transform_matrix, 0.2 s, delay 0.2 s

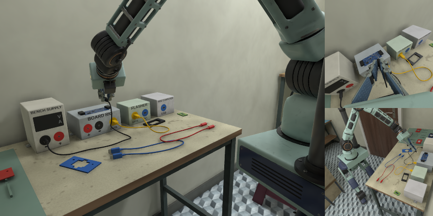R 519 387 160, 80 -7 -59, -7 -100 1, 11. Camera -280 525 340, 88 -39 -28, -42 -91 -4
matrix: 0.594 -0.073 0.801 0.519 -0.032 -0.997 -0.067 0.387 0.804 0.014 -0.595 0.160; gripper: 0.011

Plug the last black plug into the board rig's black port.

matrix: 0.583 0.158 0.797 0.506 0.102 -0.987 0.120 0.400 0.806 0.011 -0.592 0.102; gripper: 0.000
